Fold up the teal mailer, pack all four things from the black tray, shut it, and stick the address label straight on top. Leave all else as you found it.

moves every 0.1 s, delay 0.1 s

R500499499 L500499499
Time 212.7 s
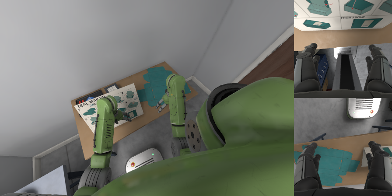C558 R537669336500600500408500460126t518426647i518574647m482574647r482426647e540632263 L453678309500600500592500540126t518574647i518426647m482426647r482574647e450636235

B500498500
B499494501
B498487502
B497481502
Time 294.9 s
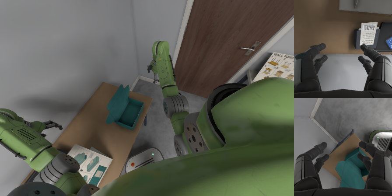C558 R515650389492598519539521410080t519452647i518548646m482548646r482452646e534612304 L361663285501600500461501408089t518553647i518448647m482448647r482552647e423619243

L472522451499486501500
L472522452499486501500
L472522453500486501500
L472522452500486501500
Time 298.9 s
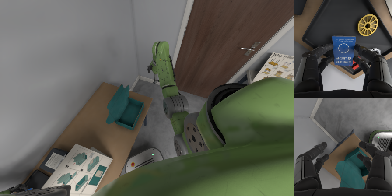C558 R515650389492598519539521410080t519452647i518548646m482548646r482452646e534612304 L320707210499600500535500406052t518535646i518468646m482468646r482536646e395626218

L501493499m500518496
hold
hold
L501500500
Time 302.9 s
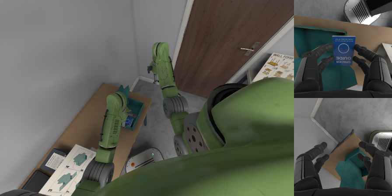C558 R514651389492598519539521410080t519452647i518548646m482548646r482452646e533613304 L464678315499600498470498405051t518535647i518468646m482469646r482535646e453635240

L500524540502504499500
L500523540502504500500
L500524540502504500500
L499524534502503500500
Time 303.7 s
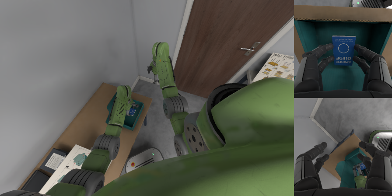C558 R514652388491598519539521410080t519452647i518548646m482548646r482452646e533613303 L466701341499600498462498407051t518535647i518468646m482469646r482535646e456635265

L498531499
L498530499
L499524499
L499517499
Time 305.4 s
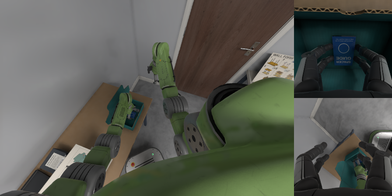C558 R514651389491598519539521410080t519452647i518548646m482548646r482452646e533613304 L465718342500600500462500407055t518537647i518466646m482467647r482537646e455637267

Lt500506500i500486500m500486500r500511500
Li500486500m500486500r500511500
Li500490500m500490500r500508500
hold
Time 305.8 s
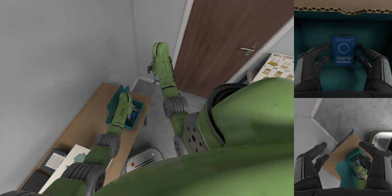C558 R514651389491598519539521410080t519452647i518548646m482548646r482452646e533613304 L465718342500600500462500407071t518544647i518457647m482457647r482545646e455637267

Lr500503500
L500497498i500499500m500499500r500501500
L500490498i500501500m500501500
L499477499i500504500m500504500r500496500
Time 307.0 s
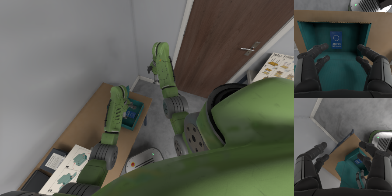C558 R514652388491598519539521410080t519452647i518548646m482548646r482452646e533613303 L462685330500600501462501407073t518544647i518455646m482455647r482545646e453637254

L486464450
L486465451
L486465452
L480469459
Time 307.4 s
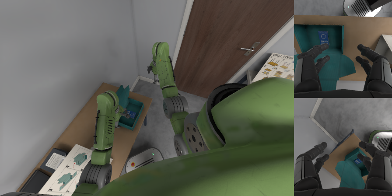C558 R514651389491598519539521410080t519452647i518548646m482548646r482452646e533613304 L456669309500600501462501407073t518544647i518456646m482456647r482545646e451633236

L469477470
L456487482
L444495494
L439500501
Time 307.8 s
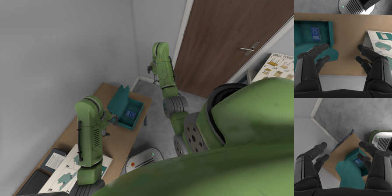C558 R514651389491598519539521410080t519452647i518548646m482548646r482452646e533613305 L442659297501600501462501407073t518544647i518456646m482456647r482545646e450624225

Re500501500 L438502503499500501500e492491517
L438504504e487495522
L439508507e482500526
L440512509e477501527
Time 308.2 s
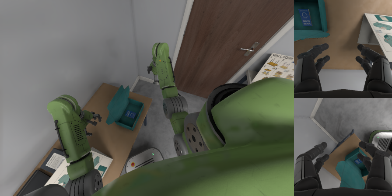C558 R514652389491598519539521410080t519452647i518548646m482548646r482452646e533614304 L416660298501600500462500407073t518544647i518456646m482456647r482545646e446622232

L440512511
L440513511
L440513510
L446513499
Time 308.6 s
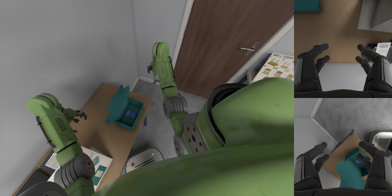C558 R514651389491598519539521410080t519452647i518548646m482548646r482452646e533614304 L390665303501600499462500407073t518544647i518456646m482456647r482545646e435621244

L453512481
L460512464
L465512453
L467511449
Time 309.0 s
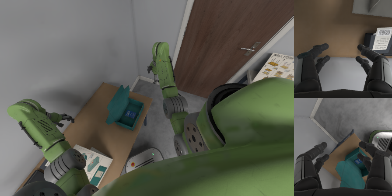C558 R515651388492598519539521410080t519452647i518548646m482548646r482452646e534614303 L370671297501600500462500407073t518544647i518456646m482456647r482545646e426623246

L468512448
L468513449
L468512450
L468512449
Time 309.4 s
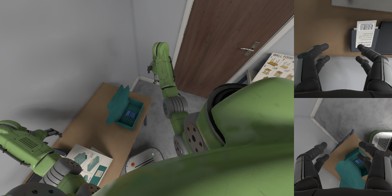C558 R515651389491598519539521410080t519452647i518548646m482548646r482452646e533614305 L356676278500600500462501407073t518544647i518456646m482456647r482545646e422625240

L468512448
L468512448
L468511449
L470513451
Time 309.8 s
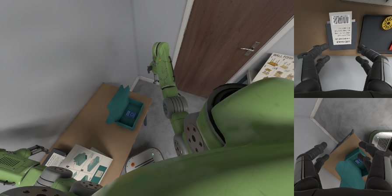C558 R515651389492598519539521410080t519452647i518548646m482548646r482452646e534614304 L340682253500600500462500407073t518544647i518456646m482456647r482545646e414625233

L473516455
L476519461
L480522466
L482524469
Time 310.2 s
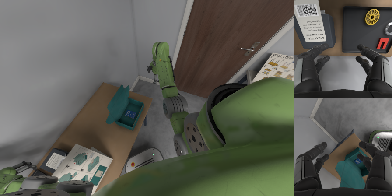C558 R515651389492598519539521410080t519452647i518548646m482548646r482452646e534614305 L328689234501600500462500407073t518544647i518456646m482456647r482545646e404624228

L483524470
L487518477
L494508489
hold
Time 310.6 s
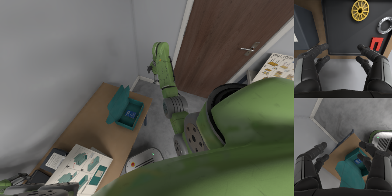C558 R515651389492598519539521410080t519452647i518548646m482548646r482452646e534614304 L321699222501600500462500407073t518544647i518456646m482456647r482545646e396623223

hold
hold
hold
hold
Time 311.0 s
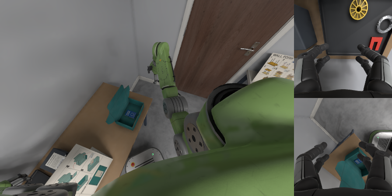C558 R515651389492598519539521410080t519452647i518548646m482548646r482452646e534614304 L320700221500600500462500407073t518544647i518456646m482456647r482545646e396623223

L501499500
hold
L502499501
hold
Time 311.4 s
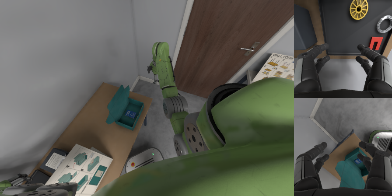C558 R515651389492598519539521410080t519452647i518548646m482548646r482452646e534614305 L320700221500600500462500407073t518544647i518456646m482456647r482545646e396623223

hold
L501499499 B499500500
B493506500
B482517500
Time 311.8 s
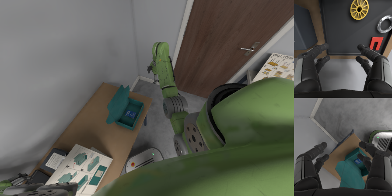C558 R515651389492598519539521410080t519452647i518548646m482548646r482452646e534614304 L320700221500600500462500407073t518544647i518456646m482456647r482545646e396623223

B472528499
B466533499
B465533500
B471528500
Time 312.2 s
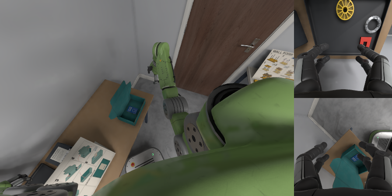C559 R514652387491598519539521410080t519452647i518548646m482548646r482452646e531614298 L319699219499600499462499407073t518544647i518456646m482456647r482545646e394623217

B482518500
B494507500
hold
hold
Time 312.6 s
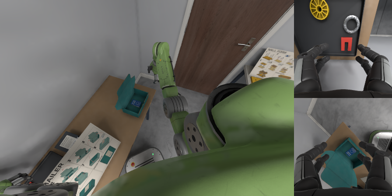C557 R516650391492598520539522411080t519452647i518548646m482548646r482452646e536614310 L321701224500600501462501407073t518544647i518456646m482456647r482545646e398624228

hold
hold
hold
hold
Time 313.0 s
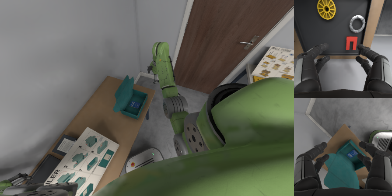C558 R514652388491598519539521410080t519452647i518548646m482548646r482452646e533614302 L319699220500600499462499407073t518544647i518456646m482456647r482545646e395623220

hold
hold
hold
L506512508506500498500
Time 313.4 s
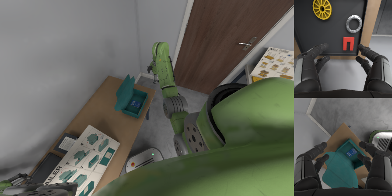C558 R515651389492598520539521410080t519452647i518548646m482548646r482452646e534614306 L320700222500600500462500407073t518544647i518456646m482456647r482545646e396623224

R501498498 L509526511512500496500
L507529507510500496500
L503523503
L502516501
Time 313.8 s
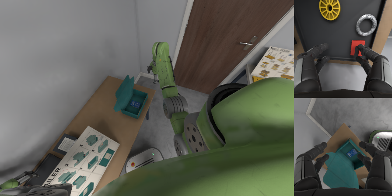C558 R514651388491598519539521410080t519452647i518548646m482548646r482452646e533614304 L322709225505599511463512408073t518544647i518456646m482456647r482545646e392623221

L502510502
L501504505
L501500509
L501500511501500500500
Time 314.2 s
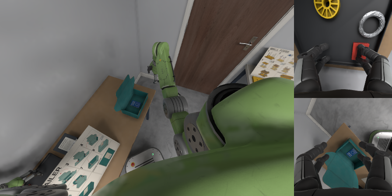C558 R515651389492598519539521410080t519452647i518548646m482548646r482452646e534614305 L322714227505599511463513408073t518545647i518456646m482456647r482545646e391623222

L499499510
L500492506
L500484500t500499500
L498480491497500502500
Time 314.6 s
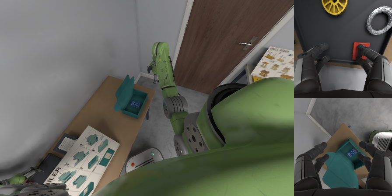C558 R515651389492598519539521410080t519452647i518548646m482548646r482452646e534614304 L322713231505599512463513408073t518544647i518456646m482456647r482545646e391623224

L496481483494500503500
L494484477492500503500
L492487474492500503500
L495492483494500502500
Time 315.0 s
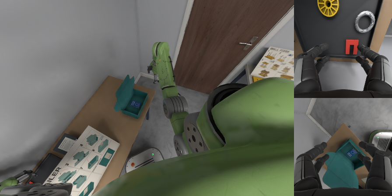C558 R515651389492598519539521410080t519452647i518548646m482548646r482452646e534614304 L319706224502600505462505407073t518544647i518456646m482456647r482545646e393623223

L499496494
hold
L501499500
hold
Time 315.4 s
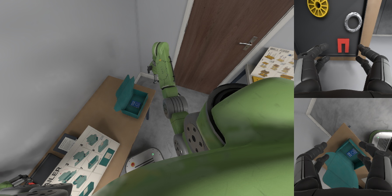C558 R515651389492598519539521410080t519452647i518548646m482548646r482452646e534614305 L318704220500600499462499407073t518544647i518456646m482456647r482545646e393623222

L502501500t500497500i500503500m500503500r500497500
L501513498501500500500t500495500i500505500m500505500r500495500
L500526497t500495500i500505500m500505500r500495500
L501528498t500495500i500505500m500505500r500495500
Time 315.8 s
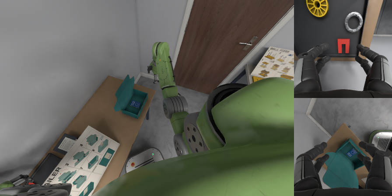C558 R515651389492598519539521410080t519452647i518548646m482548646r482452646e534614304 L318705220500600499462499407070t518542647i518457646m482457647r482543646e392623222

L501523499t500495500i500505500m500505500r500495500
L501515500t500495500i500505500m500505500r500495500
L502508500t500495500i500505500m500505500r500495500
L502503500t500495500i500505500m500505500r500495500
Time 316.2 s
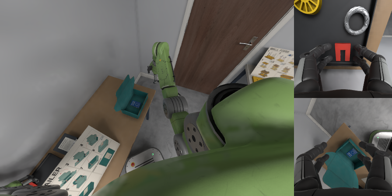C558 R515651389492598519539521410080t519452647i518548646m482548646r482452646e534614305 L318717219500600500462500407056t518535647i518464647m482464647r482537646e388622222

Lt500495500i500505500m500505500r500495500
Lt500495500i500505500m500505500r500495500
Lt500494500i500505500m500505500r500495500
Lt500494500i500505500m500505500r500495500
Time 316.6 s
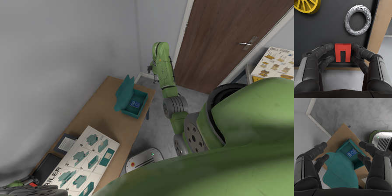C558 R515651389492598519539521410080t519452647i518548646m482548646r482452646e534614304 L318718219500600500462500407046t518530647i518468647m482468647r482532646e387622222

Lt500497500i500505500m500505500r500495500
Lt500500499i500501500m500501500r500495500
Lt500495499i500505499m500505499r500496499
Lt500490497i500512497m500511497r500490497
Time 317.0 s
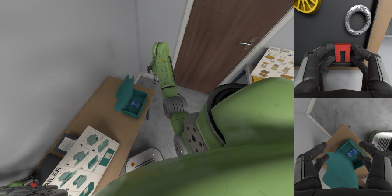C558 R515651389492598519539521410080t519452647i518548646m482548646r482452646e534614305 L318718219500600500462500407039t518526647i518471647m482472647r482528647e387621222

Lt500486496i500518495m500518495r500484495
L502496499i500519495m500518495r500484495
L501491499i500518495
L501484500
